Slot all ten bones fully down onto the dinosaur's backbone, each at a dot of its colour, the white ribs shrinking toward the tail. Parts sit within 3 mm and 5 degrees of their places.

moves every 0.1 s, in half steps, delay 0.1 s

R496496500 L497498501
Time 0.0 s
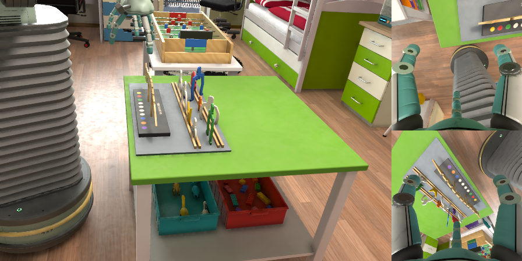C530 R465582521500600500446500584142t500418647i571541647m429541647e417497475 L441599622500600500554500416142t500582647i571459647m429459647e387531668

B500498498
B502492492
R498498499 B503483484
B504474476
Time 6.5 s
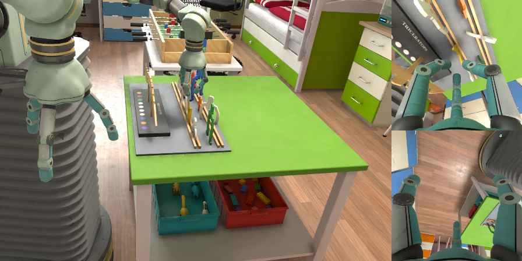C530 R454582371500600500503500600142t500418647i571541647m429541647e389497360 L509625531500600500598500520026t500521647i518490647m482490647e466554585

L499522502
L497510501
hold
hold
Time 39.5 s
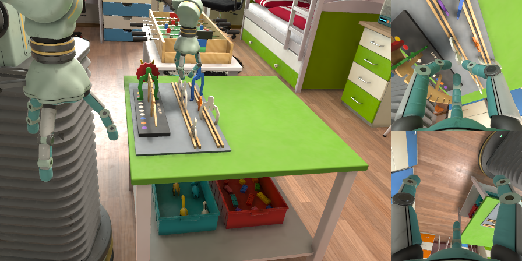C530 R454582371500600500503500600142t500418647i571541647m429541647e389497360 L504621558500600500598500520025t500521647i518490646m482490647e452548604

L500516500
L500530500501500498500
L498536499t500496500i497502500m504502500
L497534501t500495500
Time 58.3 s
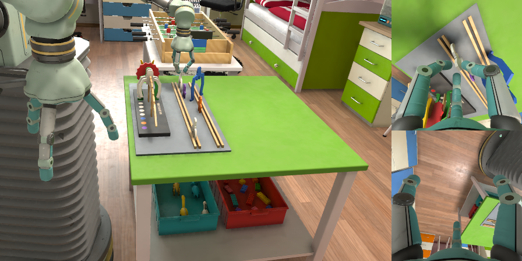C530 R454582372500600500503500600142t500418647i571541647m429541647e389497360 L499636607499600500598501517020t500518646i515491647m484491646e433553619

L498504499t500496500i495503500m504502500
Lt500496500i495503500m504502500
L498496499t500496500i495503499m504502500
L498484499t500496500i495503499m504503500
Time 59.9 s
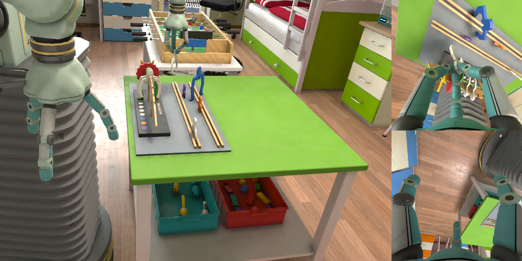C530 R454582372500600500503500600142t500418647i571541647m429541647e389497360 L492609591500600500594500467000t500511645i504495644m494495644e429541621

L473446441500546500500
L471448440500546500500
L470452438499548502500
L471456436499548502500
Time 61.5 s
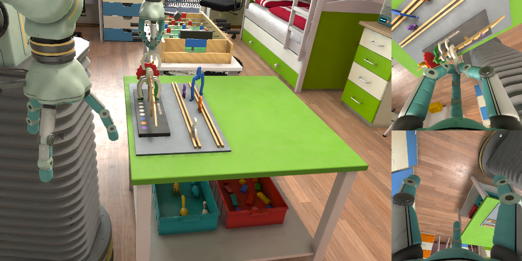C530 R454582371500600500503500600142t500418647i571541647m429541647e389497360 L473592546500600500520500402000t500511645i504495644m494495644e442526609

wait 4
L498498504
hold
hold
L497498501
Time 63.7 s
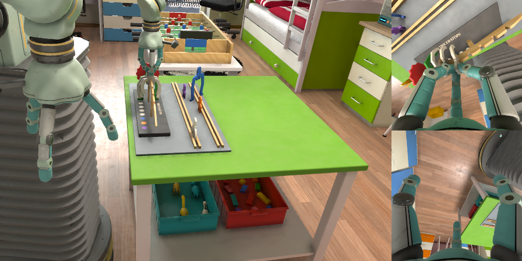C530 R454582371500600500503500600142t500418647i571541647m429541647e389497360 L473617546501600500517500402000t500511645i504495644m495495644e446540609

L497522501
L497520503
hold
hold
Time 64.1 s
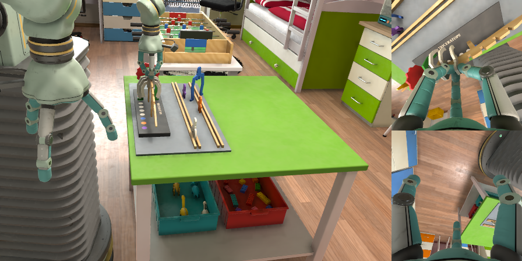C530 R454582371500600500503500600142t500418647i571541647m429541647e389497360 L473619546502600500517500402000t500510644i504494644m495494644e446542609

L496508505t500485492i482512486m517512487
L496498505t500501500i499500500m501500500e501492498
L498498506t500502500i501499500m499499500
L498498506t500502500i502499500m498499500
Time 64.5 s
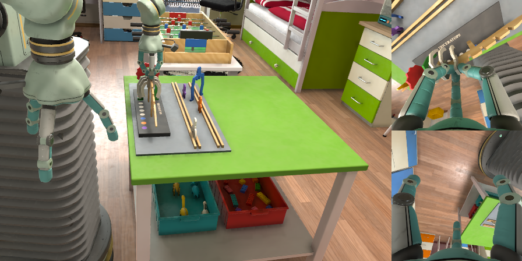C530 R454582371500600500503500600142t500418647i571541647m429541647e390497360 L473619546502600500517500401002t500511645i505494645m494494644e446541609

Lt500502499i502499499m498499499
L497492503t500506500i508496500m494497500
L497480503t500509501i509497501m492497501
L498468499t500508502i509497502m492497502
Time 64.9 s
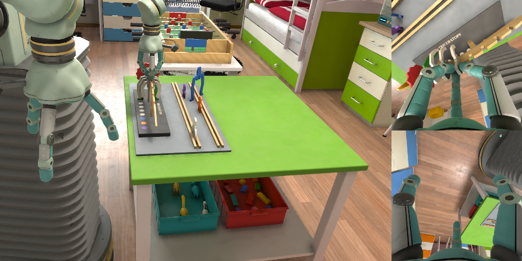C530 R454582371500600500503500600142t500418647i571541647m429541647e389497360 L473619547501600500517500402010t500515645i508492645m491492644e446540609

L505460493500498500500t500502501i506499501
L512458486500492500500t500499501
L525468476500478500500m498500501
L534480466500466500500
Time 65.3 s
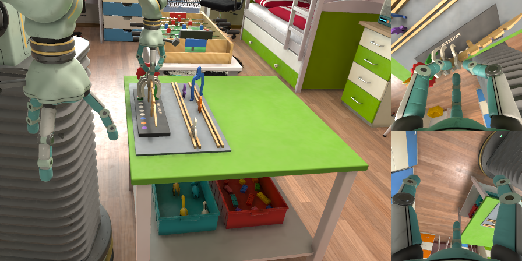C530 R454582371500600500503500600142t500418647i571541647m429541647e389497360 L474613546501600500519500402025t500521646i517489646m483489646e446537608

L540492461500458500500
L541498459500454500500
L541502459498454499500
L541502459498454499500
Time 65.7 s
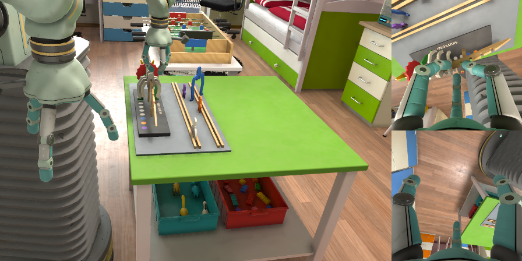C530 R454582371500600500503500600142t500418647i571541647m429541647e389497360 L481611539501600501541500409025t500521647i518489646m482490646e452537602

L540506461498454499500
L540506461501454498500
L540510461501454498500
L541508459500454500500
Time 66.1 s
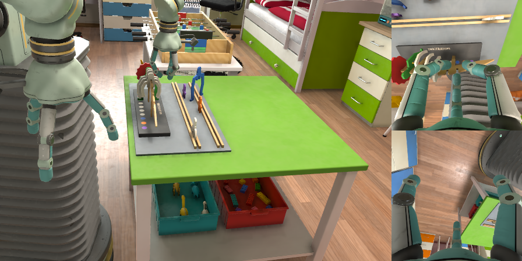C530 R454582371500600500503500600142t500418647i571541647m429541647e389497360 L487612532500600500563500422025t500521647i518489646m482490646e459539594

L540512461498454499500
L540512461498454499500
L540514462500454500500
L540516462500454500500
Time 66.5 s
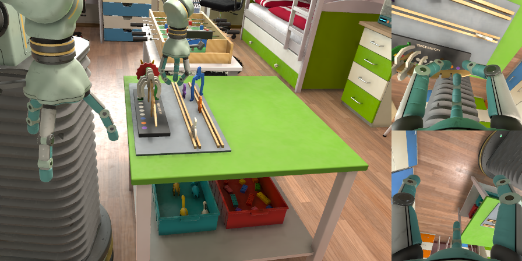C530 R454582371500600500503500600142t500418647i571541647m429541647e389497360 L496614524500600501584500447025t500521647i518489646m482490646e465542586

L538516462500454500500
L538518462501454498500
L538520462501454498500
L537524463498454499500
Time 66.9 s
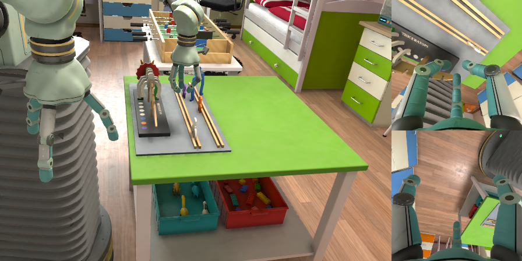C530 R454582371500600500503500600142t500418647i571541647m429541647e389497360 L503617518500600501595501469025t500521647i518489646m482490646e469546577

L536528465498454499500
L533532468498456499500
L529540471500458500500
L523548477500462500500
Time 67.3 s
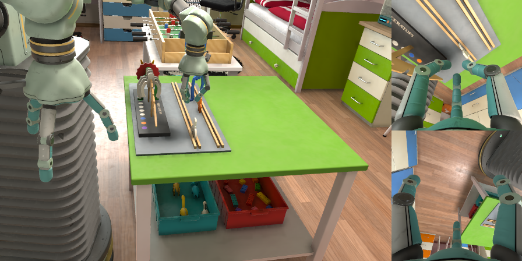C530 R454582371500600500503500600142t500418647i571541647m429541647e389497360 L510623510499600501600501501025t500521647i518489646m482490646e473551568

L514546486500474500500
L507538494
L502522501499496497500
hold
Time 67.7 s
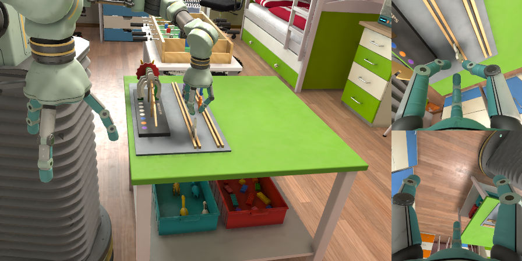C530 R454582371500600500503500600142t500418647i571541647m429541647e389497360 L514631507499600501598501519025t500521647i518489646m482490646e474558563

L497500501
L497498501500500500500
hold
hold
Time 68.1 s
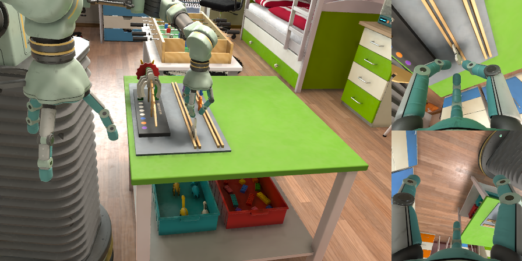C530 R454582371500600500503500600142t500418647i571541647m429541647e389497360 L514633507500600500598500519025t500521647i518489646m482490646e474559563

L497506501
L497516501
L497528503
L497534503t500496500i498502500m503502500
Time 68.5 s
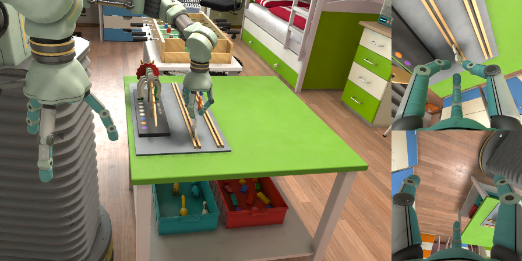C530 R454582371500600500503500600142t500418647i571541647m429541647e389497360 L514634507499600500598501519025t500521647i518489646m482490646e474559563

L499532502t500495500i497502500m504502500
L497526501t500495500m504502500
Lt500495500i497502500m504502500
Lt500495500i497502500m504502500
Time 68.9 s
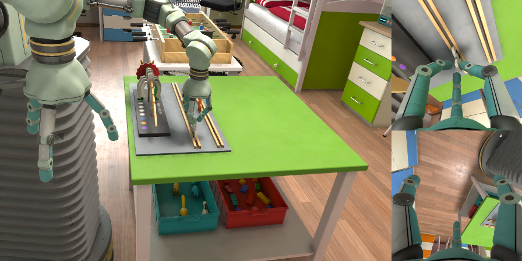C530 R454582371500600500503500600142t500418647i571541647m429541647e389497360 L514640507499600500598501519018t500516647i515491646m485491647e474563562

Lt500495500i497502501m504503500
L499496502t500495500i496502500m504503500
L499486502t500498499i499501499m502501499
L497470503498502499500t500487492i485509490m516510489
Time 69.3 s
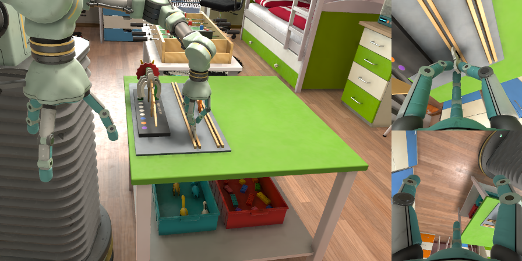C530 R454582371500600500503500600142t500418647i571541647m429541647e389497360 L514641507500600500598500519011t500512647i513492647m488493647e474564562

L492450508498508499500t500476483i472517477m530518475
L486436512500516500500t500469477i466521468m534522466
L478434517500528500500i471520471m530521469
L472438521500540500500
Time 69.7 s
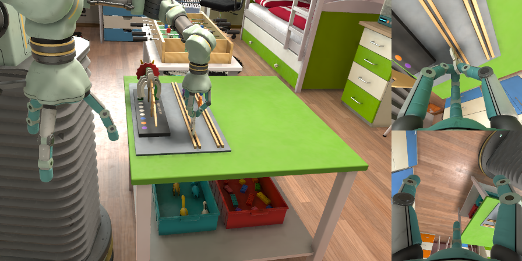C530 R454582371500600500503500600142t500418647i571541647m429541647e389497360 L513635507500600500599500517002t500510646i506494643m495494644e474559564

L467444527500546500500
L466448529500546500500
L464450528500546500500
L464452528500546500500
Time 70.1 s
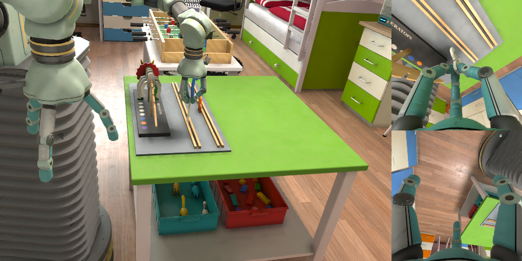C530 R454582371500600500503500600142t500418647i571541647m429541647e389497360 L508624511500600500599500489001t500509645i506494643m495494644e472551571

L462452529500548500500
L461454531500548500500
L460454533499548502500
L460456533499546502500
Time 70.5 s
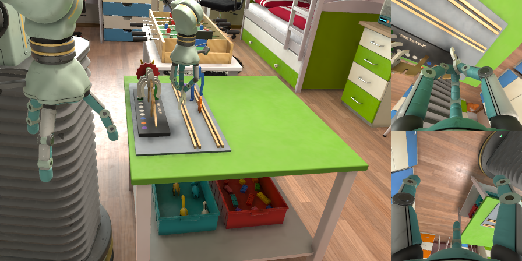C530 R454582371500600500503500600142t500418647i571541647m429541647e389497360 L502615516501600500592499461001t500509645i506494643m495494644e469544578

L460458533500546500500
L458458532500546500500
L457460534500546500500
L457462534502546501500
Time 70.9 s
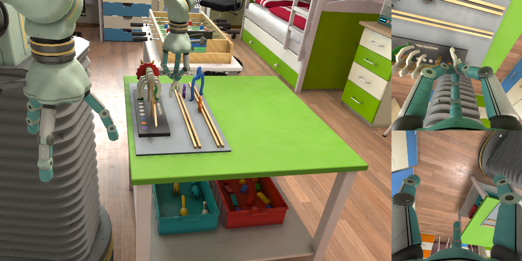C530 R454582371500600500503500600142t500418647i571541647m429541647e389497360 L496609521500600500579500439001t500509645i506494643m495494644e464538585

L455464535502548501500
L455464535500548500500
L454466537499548502500
L453470539499546502500
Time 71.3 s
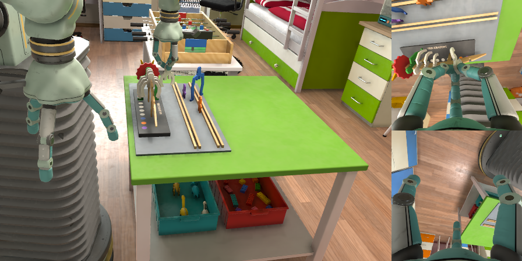C530 R454582371500600500503500600142t500418647i571541647m429541647e389497360 L487602528501600500555500416001t500509645i506494643m495494644e459532592

L451472540500546500500
L451478540500544500500
L457484536500534500500
L464490528500520500500
